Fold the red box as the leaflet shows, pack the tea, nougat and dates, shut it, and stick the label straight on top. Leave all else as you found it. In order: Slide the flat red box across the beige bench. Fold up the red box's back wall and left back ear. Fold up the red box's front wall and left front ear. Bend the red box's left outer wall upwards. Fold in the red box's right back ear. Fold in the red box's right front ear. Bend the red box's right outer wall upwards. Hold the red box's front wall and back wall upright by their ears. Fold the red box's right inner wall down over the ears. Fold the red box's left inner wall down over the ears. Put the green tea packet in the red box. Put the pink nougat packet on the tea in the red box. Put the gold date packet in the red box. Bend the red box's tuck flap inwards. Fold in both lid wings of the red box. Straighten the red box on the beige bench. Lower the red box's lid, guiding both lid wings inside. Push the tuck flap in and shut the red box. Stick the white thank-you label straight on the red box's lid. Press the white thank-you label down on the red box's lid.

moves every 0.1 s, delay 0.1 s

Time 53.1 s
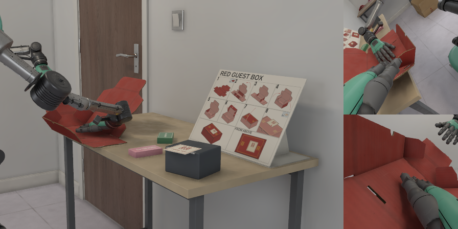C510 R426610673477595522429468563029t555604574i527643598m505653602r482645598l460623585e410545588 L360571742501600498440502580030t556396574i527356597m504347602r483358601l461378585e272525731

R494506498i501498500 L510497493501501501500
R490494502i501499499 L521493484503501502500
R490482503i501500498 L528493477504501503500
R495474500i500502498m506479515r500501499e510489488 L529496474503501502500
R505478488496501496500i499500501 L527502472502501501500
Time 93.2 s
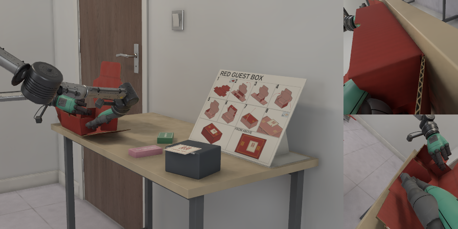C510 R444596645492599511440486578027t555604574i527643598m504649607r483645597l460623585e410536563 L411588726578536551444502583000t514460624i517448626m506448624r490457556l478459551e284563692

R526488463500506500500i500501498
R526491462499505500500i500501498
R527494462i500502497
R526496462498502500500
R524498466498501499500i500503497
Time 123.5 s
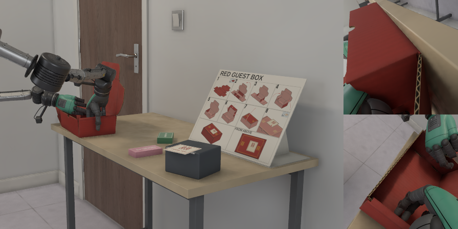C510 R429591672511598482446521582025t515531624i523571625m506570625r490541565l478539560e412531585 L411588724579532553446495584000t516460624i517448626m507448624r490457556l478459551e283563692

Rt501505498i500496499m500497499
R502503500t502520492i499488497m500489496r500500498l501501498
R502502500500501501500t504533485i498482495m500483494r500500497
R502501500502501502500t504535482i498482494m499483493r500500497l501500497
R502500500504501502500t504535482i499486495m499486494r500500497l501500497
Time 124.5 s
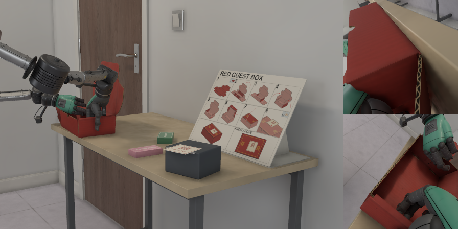C510 R429591671507599489445513582012t516535623i523563624m506562623r489547563l479539554e412532582 L411588724579532553446495584000t516460624i517448626m507448624r490457556l478459551e283563692

Rl500501498
R503499501l500501498
hold
hold
hold
L499510498
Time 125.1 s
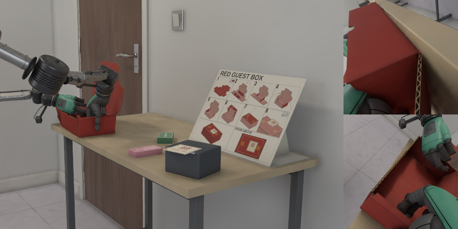C510 R429591671506599490445512582012t516535623i523563624m506562623r489548563l479541552e412533581 L411588724579532553446495584000t516460624i517448626m507448624r490457556l478459551e283563692

R503499501501502501500 L500507499
R503498501502502501500 L502504499
R503497501503501502500 L503501499
R502497500504501503500 L503498500
R502497500505502503500t503535481l500501499 L503496500
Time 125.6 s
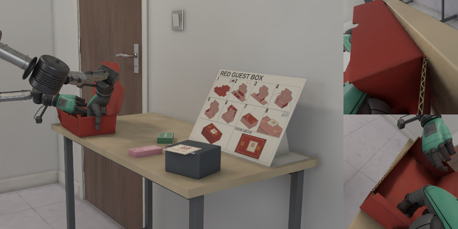C510 R429591671505599491445510583012t516535623i523563624m506562623r489548563l479541552e412533581 L412588725578535552445502583000t515460624i517448626m507448624r490457556l478459551e284564691

R501497500505502503500 L502496500
R501497500505501503500
R500497500504501503500
R501497500504502503500m499491496r500498497
hold
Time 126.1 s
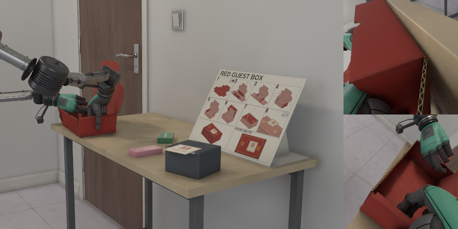C510 R429590671503600496445505583011t515535623i523562624m506561623r489549564l479542551e411533579 L413586725579532551445502584000t515460624i517448626m507448624r490457556l478459551e284564691

Ri499490497
hold
Rt505537480
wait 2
R500500501502501502500t502520492i499495498m500496498r500499499 L498503499
R500501501501501501500t499500500i500499500m500499500r500500501 L497507498
R500499501502502502500t500499500i500501500m500501500r500500501 L497508498
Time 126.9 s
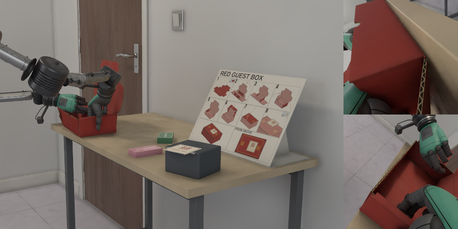C510 R429590671503600496445505583012t515534624i523562624m505561623r489549564l479542551e411533579 L412587725580532552445502583000t515460624i517448626m507448624r490457556l478459551e284564690

R499498501503501502500r500500499 L496510497
R500497500504501503500r500500499 L496510497
R501496500506501504500
R501496500507500505500
R501497500508500505500t500505499i500501501m501501501r501490502l500497509
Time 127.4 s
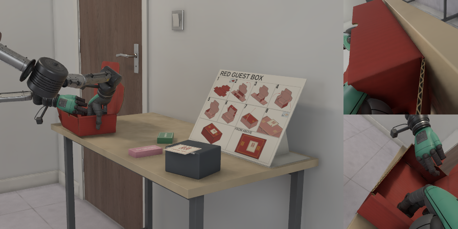C510 R429589672498600502446497584019t515530624i523564624m505563624r489550564l479542551e411535577 L412588725578534552444502583000t515460624i517448626m507448624r490457556l478459551e284563691

Rt501512497i500499500m501499500r501491500l500498507
R502499499t501520494i499495499m500495499r501495498l500500502
Rm500495498l501501498
Rt501518495i500496499m500497499r500499496l501501498
Rt500515496i500499500m500499500r500499496l500501498
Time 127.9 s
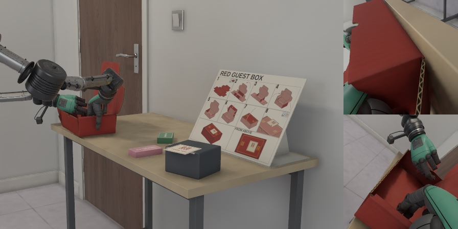C510 R428589672495600507445491583020t515528625i523563625m506562624r489545567l479540555e410536577 L412588725578534552444502583000t515460624i517448626m507448624r490457556l478459551e284563691

Rt500513497i500501500m500501500l500500498
Rt501518495i500499499m500499499r500499496l500500498
Rt501523493i500495498m500496498r500499496l500501498
Rm500495498r500499496l500501498
Rr500499496
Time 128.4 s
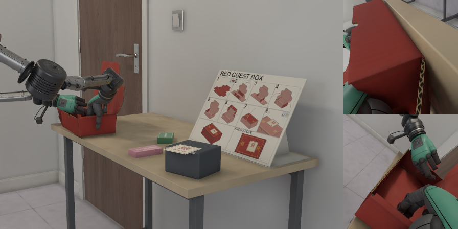C510 R428589672495600507445492583019t516529625i523563624m506562624r489547566l479541552e410536577 L412588725578534552444502583000t515460624i517448626m507448624r490457556l478459551e284563691

Rt501521493
Rr500499495
hold
hold
R502499500503502502500
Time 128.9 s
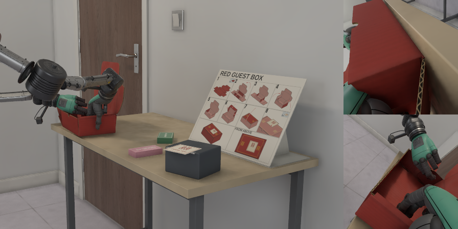C510 R429589672495600506445492583017t516529625i524562624m506561623r489548565l479541551e410536577 L412588725578534552444502583000t515460624i517448626m507448624r490457556l478459551e284563691

R502503500504502503500t501521493
R502506500504501503500i499498500
R502506500m499498500
R502507500
R502508500t500522493
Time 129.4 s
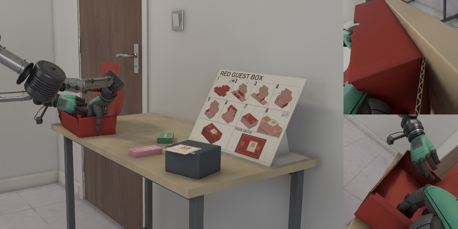C510 R429590672493599510445488583017t516529625i523562624m506560623r489549563l479541551e410537576 L412588724578534552444502583000t515460624i517448626m507448624r490457556l478459551e284563691

R502509500m500499499
R502509500501502502500
hold
Rt499522493i500499500
hold
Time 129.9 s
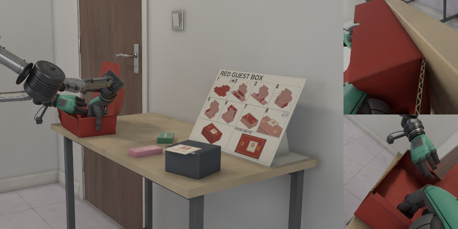C510 R429590672494599510445489583017t516528625i523561624m506560623r489548563l479541551e409537576 L412588724578534552444502583000t515460624i517448626m507448624r490457556l478459551e284563691

R501510499t499514496r500499499
R501512499t500502500i500500499m500499500r500499500
R501515499t500501500i500499500r500500501
R502517499r500500501
R502517498r500500501
Rr500499499
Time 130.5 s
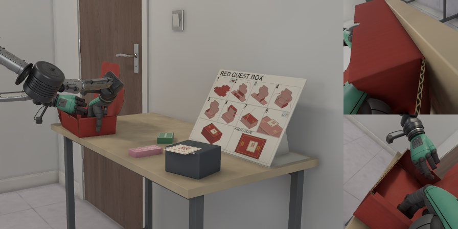C510 R429592672494599511445488583020t517525625i523561624m506559623r489549564l479542551e409538577 L412588725578535552444502583000t515460624i517448626m507448624r490457556l478459551e284564691

hold
Rt500505499
Rt500506499
Rt499507499
Rl500499502
R501507497499501502500t499503499i500505500m500505500r500498498
R500500496496502500500e504495496
R499495496492502498500t500503498
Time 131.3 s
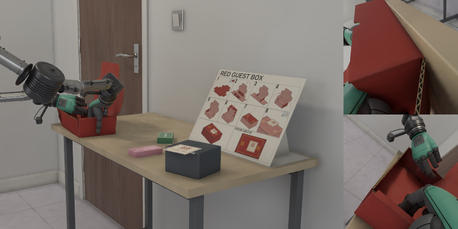C510 R428592672495600508445490583024t516525625i523564624m506563623r488549563l478541552e410537576 L412588724578535552444502583000t514460624i517448626m507448624r490457556l478459551e284564691

R500492498490502495500i500501500
R501492500489502494500t500501499i500498500m500499500l500500499
R500496501488501493500t500499500r501499499
R500500502488500493500t500497501m500497500
R499503503489500494500i499497499l500501500
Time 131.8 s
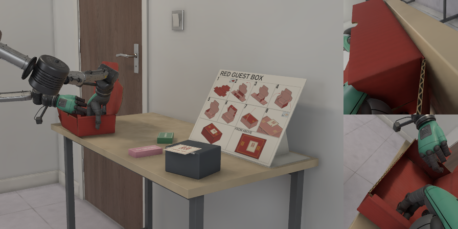C510 R429589671506599490447511584024t516527624i523566625m506565624r489547562l478541551e412532579 L412588724578535551444502583000t515460624i517448626m507448624r490457556l478459551e284564691

R499504502491500495500m500498499r500501501
R499503501495500497500
Ri500498499
hold
hold
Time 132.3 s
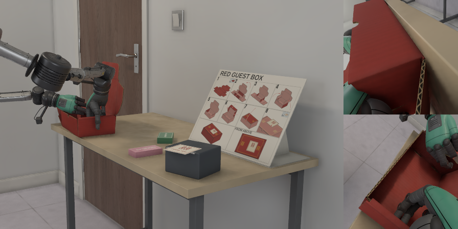C510 R428590671512597480448523582024t516524625i522564624m506563623r489548562l478542552e412530584 L412588724578535552444502583000t515460624i517448626m507448624r490457556l478459551e284564691

Rt499506500i501504502m501504503r501492504l501497508 Lt505468484i502518492m498512494
R501501500i501505502 Lt506463480i501521490m498515492
Rt499506500i501504501m500504502 Lt506463479i499522489m500516491
Rt499506500
Rt500505500 L499506499
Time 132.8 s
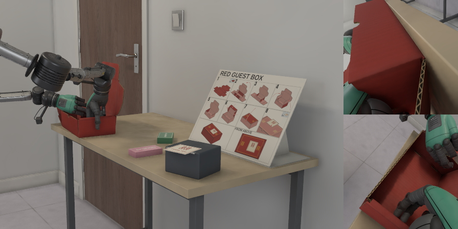C510 R429590671512597481448523582022t515531625i524569625m506567626r490540567l479539559e412530584 L412588724578534552444502583000t515460624i523449626m506448624r490457556l478459551e284564691

R500501500t500507498i500496499m500496499r500500499 L500503499
R500501500501500501500t502521492i499488497m500488496r500500497l500501498 L501501500
R501501500t504533483i498482494m499482492 L501499500
R501500500503500502500t505536481i498483494m499483492r500500497l501500497 L501498500
R501499500504500502500t505537480i498489496m500489495r500500497l501500497 L502497500
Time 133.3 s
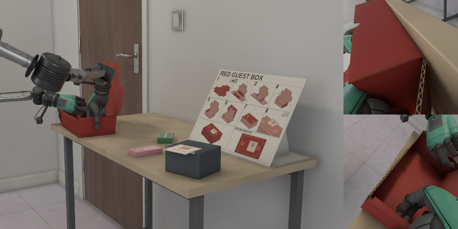C510 R429591670511598482447521582004t515537623i523556622m505555621r490543565l479539557e412531583 L412587725579533552445502583000t516461624i524449626m506448624r490457556l478459551e284564691

R501498500505501503500i499493498m500494498r500500497
R501498500505501503500r500500497l500500498
R501499500504501503500r500500497l500500498
R500499500r500500497l500500498
R500499500502502502500l500501498
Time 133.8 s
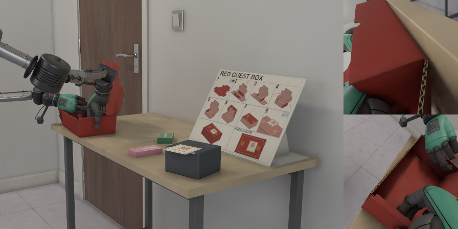C510 R429590670508599486446516583004t515538623i523557623m505556622r490546564l479539554e412532581 L413587725579532551445502584000t516461624i524449626m506448624r490457556l478459551e285564691

Rr500500497
Rl500501499
Rl500501499
hold
Rl500501499
Rt504532483i499493497m500495497 Lt504464481i495519491m499514492
R500499500502501501500t503527487i499495498m500497499 L498503499t503468484i495516492m499512493
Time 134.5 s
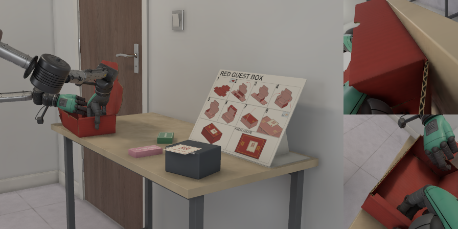C510 R429590670508599487447515583004t515538623i523557623m505556622r489548563l479541551e412532581 L413587725580532551445503584000t516461624i524449626m506448624r490457556l478459551e285564690

R500499500503501502500t502524489i499497499m500499500 L497506498t502472486i496515493m499510494
R500498500505501503500t502522490i500498499 L496508498t502474488i496514494m499509495
R501497500507501504500t501521491i500499499m501500500 L496510497t502475489i494512495m500508496
R502497499509501505500t501520492i500499500 L496510497t502476490i493511495
R502498499511501507500t500520492i500499500 Lt502477490i494510495m500507496
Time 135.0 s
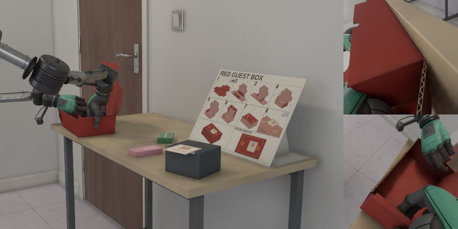C510 R429590670505600491446510584006t516536623i523558623m506557623r489548563l479542551e412532579 L412588724579533551445503583000t515461624i527450626m505448624r490457556l478459551e284564690

R502498498511502507500m499500500 Lt502478491
R503500498509502507500 L497508498
R503501498508501506500i500498499 Li496511496m499507497
R501504500507501505500t500521492i499495499m500495499 Lt503479492
R500507500504501503500t500520492r500498499 Lm500507497
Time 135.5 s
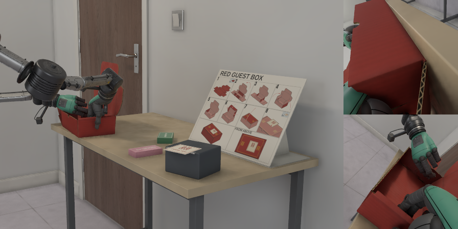C510 R429589670495600508446491584007t516537623i523560624m506559624r489547561l479542551e410536575 L412588724579534551444503583000t514461624i525449626m506448624r490457556l478459551e284563691

R500510500
R500511500500500502500i500497499m500498499
R500512500
Rt499520492
Rt501519493i499496498m500496497
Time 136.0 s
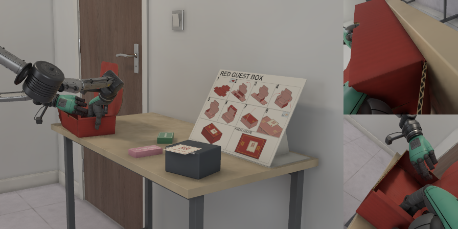C510 R429589670494599512446487583006t516537624i523558624m506557624r489547561l479542551e410537574 L412588724578534552444502583000t515461624i524449626m506448624r490457556l478459551e284563691

R500512500
hold
R500512500t501515495i500498499m500498499r500499499
R500514500t500505499i500499500m500499500r500499500
R500516500t500499500i500501500m500501500r500500501
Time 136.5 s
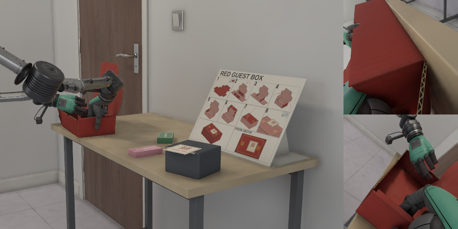C510 R429589670495599512446487583006t517536624i523557623m506556623r489547560l479542551e410537574 L412588724578535552444503583000t515461624i524449626m506448624r490457556l478459551e284563691

R500517500i500502500m500502500r500500501
R500517499t500500499i500502500m500503500
Rt500500499
Ri500499500
Rt499502499i500498500
hold
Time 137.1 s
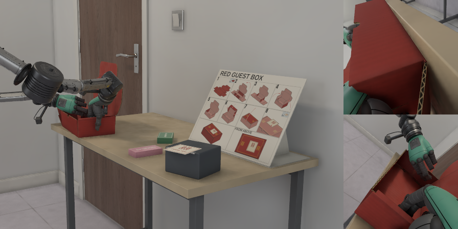C510 R429590671495599514447486583012t517532624i523558623m506559623r489546559l479542551e409537574 L412588724578535552444503583000t515461624i524449626m506448624r490457556l478459551e284563691

Rr500501502
Rt499503500
Rt498499500i501503502m500501502r501494507l500498509 L499507498502502497500t502484494i498508496m499505497
R500513498i501501502m500499502 L499505499500505499500t501495498i499503499m500502499
R500511499i501499501 L499502499499508502500t500501500i500499500m500499500
R500511499t499500500i500496500m500496500l500500502 L499499500499507502500t500501500i500499500
Ri500495500m500495500 L500496500498504502500t500501500i500498500m500498500
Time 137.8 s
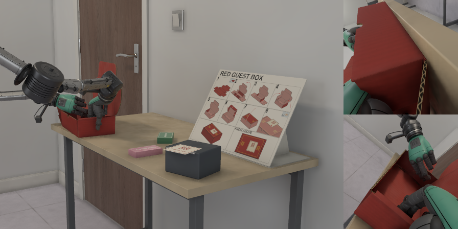C510 R429589671495599513447486583013t515530624i524558625m506559625r490541561l478539560e409537574 L411588724580539546450502586001t514463625i524448626m506447624r490457556l478459551e284562694

Ri500496500 L501492500497501504500t501501500i500497500m500497500
Ri500495500m500496500 L501489499496501506500t501505500i499493500m500494501r500501501l500501501
Rt500502500i500499500m500500499 L499483499495501509500t500510500i500485501m500488501r500501502l500501504
Rt501509498i499497498m500498498r500500503l501500499 L497478498493501512500t500514500i500484500m500484501r500502506l500501503
Rt501516495i498494497m499494497r500500501l501500497 L499471499491501516500t500516499i500483499m500482500r500501504l501501506
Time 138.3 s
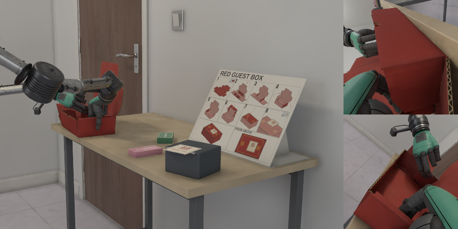C510 R429589671494599513447486584009t515530624i524554626m506554625r490541561l478539560e409537574 L410582723576551540452503587020t515471625i524436627m506437625r490458558l478460554e285558700

Rt502520493i497491496m499492496r499501498 L501466501490501520500i500489499m500488500
Rr499501498l501500497 L504463503488501523500t500506500r500502503l501501504
Rt502520494r500501498 L503465505487501524500r500502503
Ri499492497m500494498r500500498l500500498 L488478513488501523500r500501503
Rm500495498l500500498 L471495522490502521500
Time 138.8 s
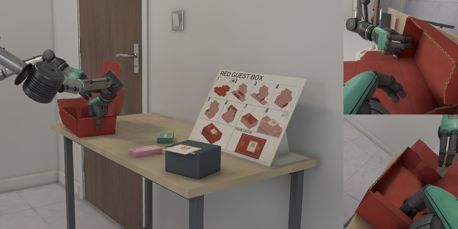C510 R429590671494599512447486584004t515532624i522552624m505551623r490543558l479539556e409537574 L409567724554580528452502587047t515485624i524423625m506422625r490461563l479461559e297548711

Rt501519493l500500498 L462505527490502520500r500499501
L460507528490503520500r500499501
Rr500500499l500501498 L461507528490503520500r500499501
L462507527491503520500
L466506524492502518500
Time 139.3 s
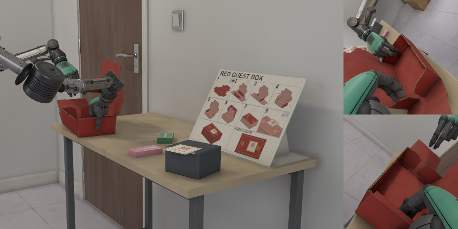C510 R429590671493599512447486584004t515533624i523552625m506551623r490544556l478540553e409537574 L389567735522597509454502589047t515485625i524422625m506422625r490460565l479461559e299539719

Ri498493497l500501499 L473505519493502514500
L485504511496501508500
hold
L500502501500500501500
hold
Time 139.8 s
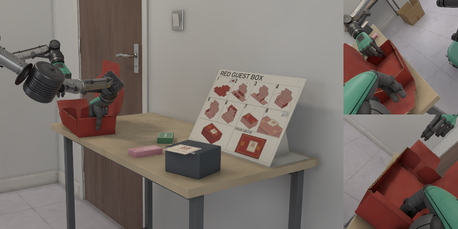C510 R429590671493599512447486584004t515533624i523552625m506551623r490544556l478541552e409537574 L376568742502600499456502590047t515485625i524422625m506422625r490460566l479461559e300534722

Rt500518494l500501499
R498510497 B501501500
R496510495 B504502500
R495510492e500501491 B507503499
R494510490 L502501501 B509504499
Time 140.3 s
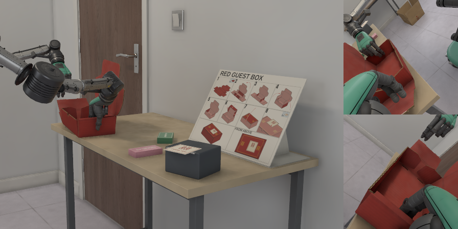C510 R429590671493599512447486584004t515533624i523552625m506551623r490544556l477542551e410537574 L376568743502600499456502590047t515485625i524422625m506422625r490460566l479461559e301533723

R493510487 B511505500
R492510486 B512506501
R492510486 B513507500
R492510485 B513507500
R492510486 B513506500
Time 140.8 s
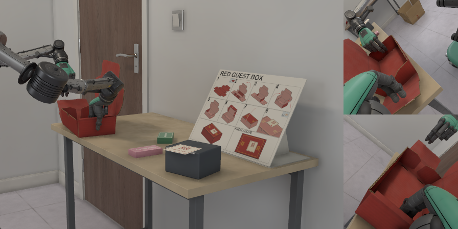C510 R429590671494599512447486584004t515533623i523553625m506552623r490544555l477542551e413537572 L379568749502600499456502590047t515485625i524422625m506422625r490460566l479461559e304534728

R493510488 B511505500
R495510489 B509505500
R496510491t502519494i499492497l501500500 B507504500
R497510494 B505502500
hold
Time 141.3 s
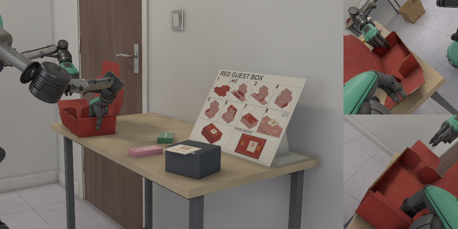C510 R429590671494599512447486584004t515533624i523552625m506551623r490544555l478542551e415537571 L382568754502600499456502590047t515485625i524422625m506422625r490460566l479461559e307534734

hold
hold
hold
hold
R501503501500500500500 L499509506499500500500
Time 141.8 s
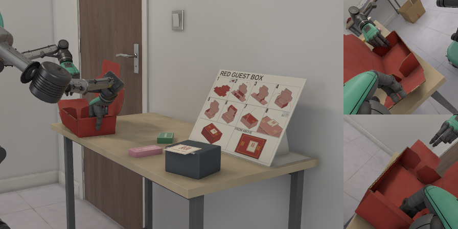C510 R429590671493599512447486584004t516533624i524553625m506552623r490544555l478542551e415537571 L382568755502600499456502590047t515485625i524422625m506422625r490460566l479461559e307534734

R501505500 L497517511498501500500
R501507500 L496521513498501500500
R500508499t501518494m500493496 L496520510498501500500
L501515499498501500500
L508510487498501499500
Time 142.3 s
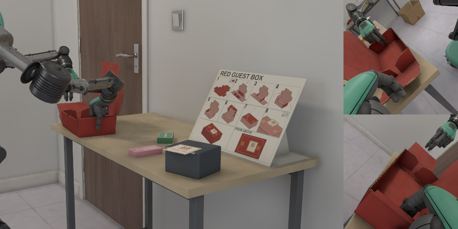C510 R430590671494599513447486584004t516533624i524553625m507552624r490544555l478542551e415537571 L380577759502600495457506590047t515485625i524422625m506422625r490460566l479461559e309534733

L512506479497500499500
L513502477496500498500
L514496476493500497500
R498508501 L515492473491500497500i500492501m500490503
L515489474490500497500i500490501m500490503
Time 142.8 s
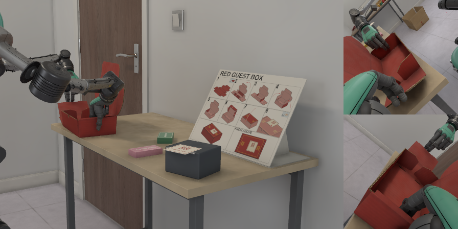C510 R430590671495599513447486584004t516533624i524552625m507552623r490544555l478542551e415537571 L385577750506599488458513590040t515485625i523429625m506429623r490460566l479461559e310537731

L514488475490500496500i500493500m500492502
L513490476490500496500i500495500m500493501
L513493475490500496500i500501500
L514496474490500496500i500503500m500498501
L515499473490500496500m500501501
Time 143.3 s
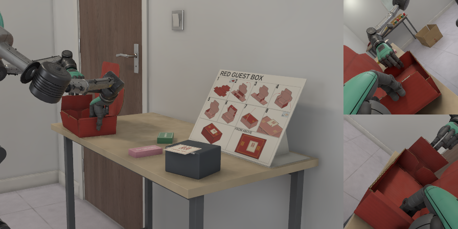C510 R430590671494599513447486584004t516533624i524552625m507552623r490544555l478542551e415537571 L394571734514594469460534585051t515485625i523420625m506417626r490460566l479461559e313542726

L514504474492500497500m500502500
L513509476495500498500m500503499
L511511480
L509512485501500500500m500502500
L506508492
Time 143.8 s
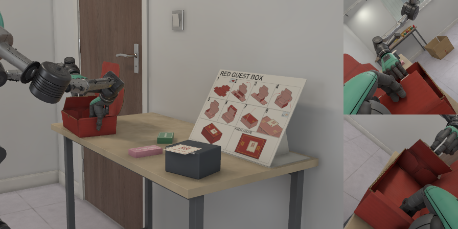C510 R430590671494599513447486584004t516533624i524552625m507552623r490544555l478542551e415537571 L400574722518590461462543582048t515485625i523422625m506421625r490460566l479461559e315546721

Lm500501500
hold
hold
L503507497503500502500
L504512493507500504500
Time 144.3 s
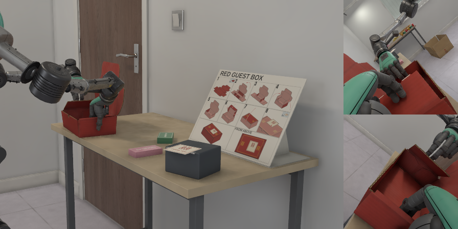C510 R430590671494599513447486584004t516533624i524552625m507552623r490544555l478542551e415537571 L401575720518591462462542582048t515485625i524422625m506422625r490460566l479461559e315546721

L504514492511500505500
L503513495514500507500
L502512497516500508500m501500501
L502512497517500508500
L503512497517500507500
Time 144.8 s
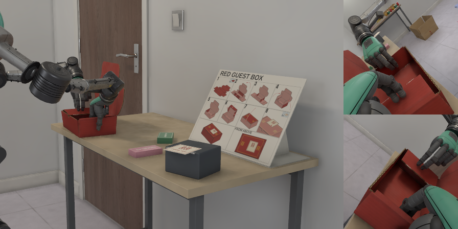C510 R430590671495599513447486584004t516533624i524552625m507552623r490544555l478542551e415537571 L402582718505599488458514590047t515485625i524422625m507422625r490460566l479461559e316546721

L503511496517500507500
L503510496517500508500
L503509496516500507500
L502505498510500505500
L501502500504500502500
